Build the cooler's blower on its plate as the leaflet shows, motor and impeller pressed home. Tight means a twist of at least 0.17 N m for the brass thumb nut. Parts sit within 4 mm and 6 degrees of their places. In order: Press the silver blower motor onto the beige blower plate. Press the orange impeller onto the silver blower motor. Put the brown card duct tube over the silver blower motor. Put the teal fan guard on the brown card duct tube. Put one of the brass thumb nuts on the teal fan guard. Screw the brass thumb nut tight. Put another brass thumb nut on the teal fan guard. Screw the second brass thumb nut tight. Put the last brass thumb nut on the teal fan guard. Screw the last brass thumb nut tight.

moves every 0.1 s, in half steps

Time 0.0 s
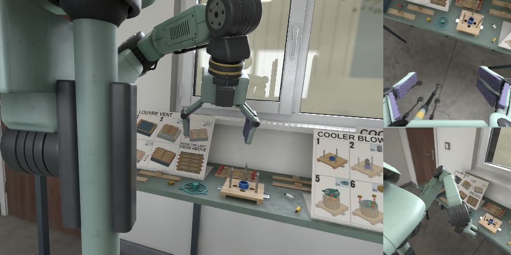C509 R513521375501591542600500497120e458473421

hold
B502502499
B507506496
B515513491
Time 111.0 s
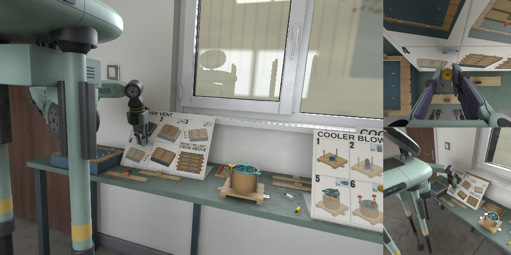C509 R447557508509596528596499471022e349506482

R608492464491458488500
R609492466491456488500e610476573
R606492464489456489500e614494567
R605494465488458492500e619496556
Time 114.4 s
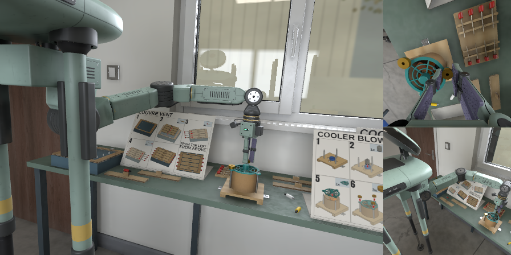C509 R558561472500600500558500581022e469502487

R500502500499524498500
R500500500500550500500
R500500500500580500500
R500502500500602500500
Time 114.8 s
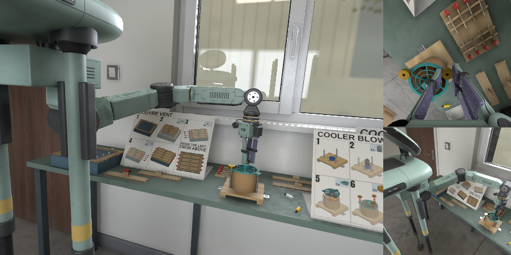C509 R558561472500600500578500563022e469503487

R500502500500612500500
R500502500500616500500
R500502500500618500500
R500502500500618500500
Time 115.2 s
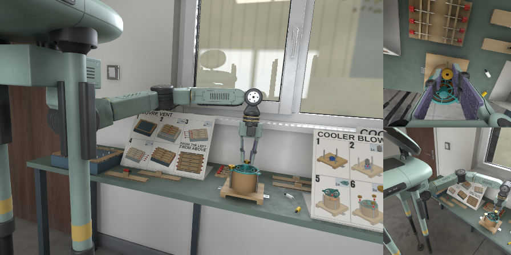C509 R558561472500600500596500473022e469505487

R500502500500616500500
R500502500500614500500
R500502500499616498500
R500502500499616498500
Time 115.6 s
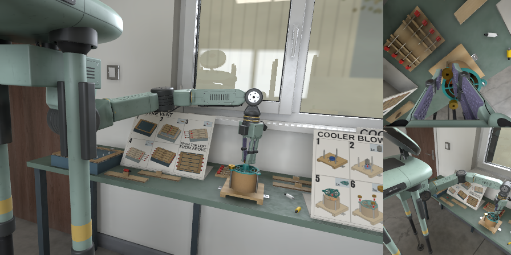C509 R558561472500600500541500409022e469507488

R500502500500618500500
R500502500500616500500
R500502500500618500500
R499502498500618500500
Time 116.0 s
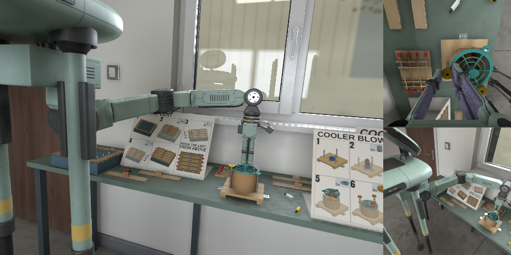C509 R558561472500600500455500411022e470509488

R499502498500614500500
R500502500500618500500
R498502501500616500500
R498502501500616500500
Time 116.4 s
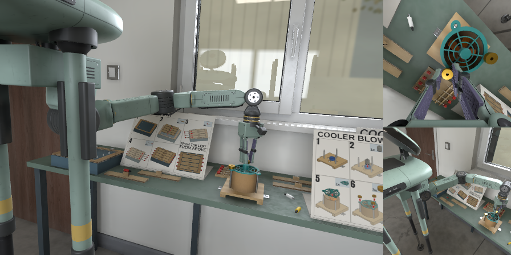C509 R558561472500600500403500476022e470510488

R498502501500618500500
R498502501500618500500
R498502501500616500500
R498502501500618500500
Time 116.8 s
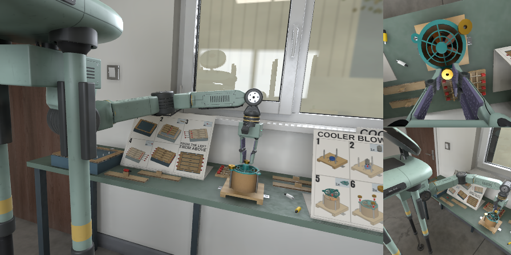C509 R558561472500600500420500560022e470511488

R498502501500616500500
R498502501499610498500
R498502501500590500500
R498502501500566500500
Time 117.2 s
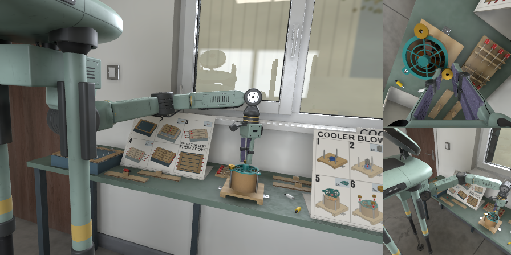C509 R558561472500600500480500598022e470512488

R498502501500536500500
R500502500500512500500
hold
hold
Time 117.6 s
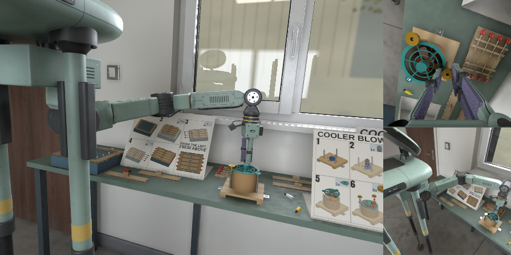C509 R558561472500600500503500600022e470512488

R500502500500474500510
R500502500500446500509
R500502500500416500500
R501498502500394500500e502502499
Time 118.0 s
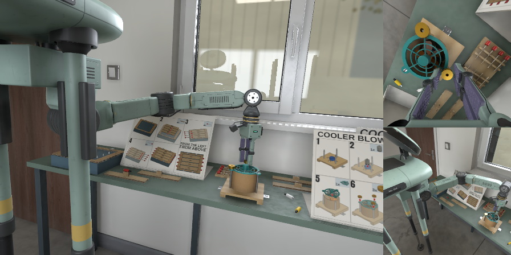C509 R558562472500600500467500594031e470511488

R501498502500382500500
R502500499498380501500
R502500499500380500500
R500500500500384500500
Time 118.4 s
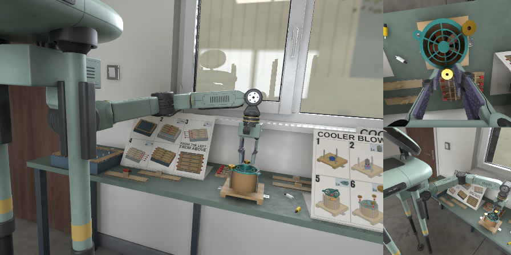C509 R558561472500600500406500533031e470511488

R500500500500382500500
R501500502500382500500
R500500500500382500500
R500500500499380498500
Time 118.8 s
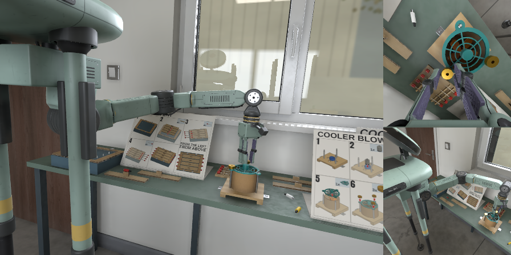C509 R558561472500600500415500448031e470510488

R500500500500382500500
R498500501500380500500
R500500500500382500500
R500500500500380500500
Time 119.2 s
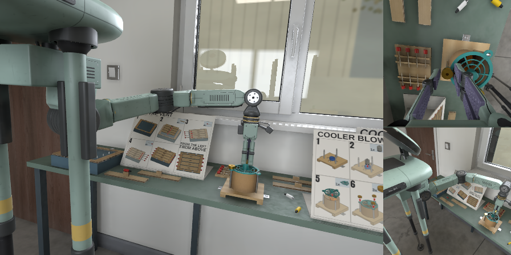C509 R558561472500600500488500401031e469508488

R500500500500384500500
R500500500500382500500e500500500
R498498501500384500500
R500500500500382500500
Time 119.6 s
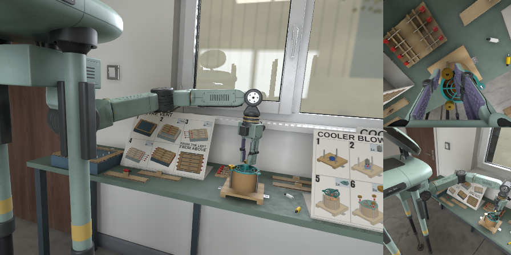C509 R558562472500600500560500420031e469507488

R500500500500380500500
R499500498500384500500
R500500500500380500500
R500500500499382498500
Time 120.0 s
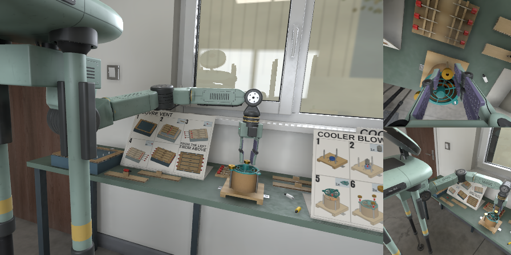C509 R558561472500600500600500508031e469505487

R500500500500380500500
R500500500500384500500
R502500499500404500500
R500500500500438500484
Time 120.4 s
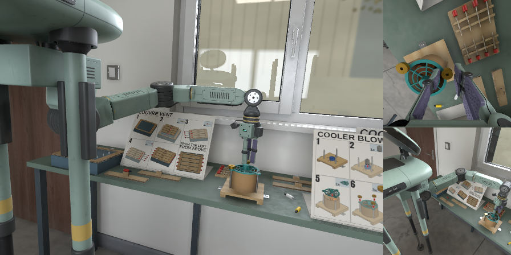C509 R558562472500600500561500579031e469502487

R500500500498492501500
R498500501498542501500
R500500500500582500500
R500500500502606499500
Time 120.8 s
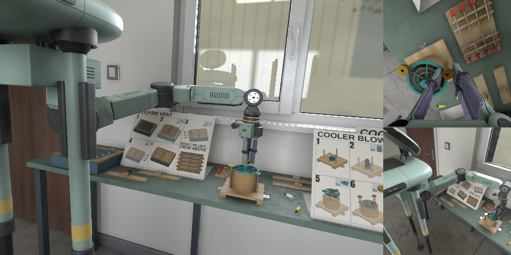C509 R558561472500600500577500563023e469503487

R500500500500618500500
R500500500500618500500
R500500500499618498490
R500500500500620500500
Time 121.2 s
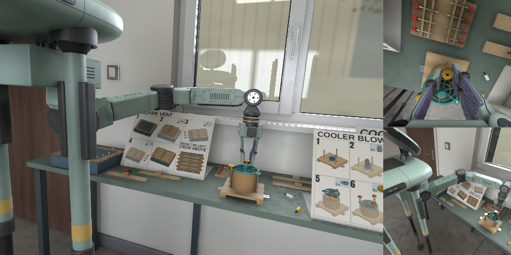C509 R558562472500600500598500481022e469505488

R500500500500620500500
R500500500500620500500
R500500500500620500500
R500500500500618500500
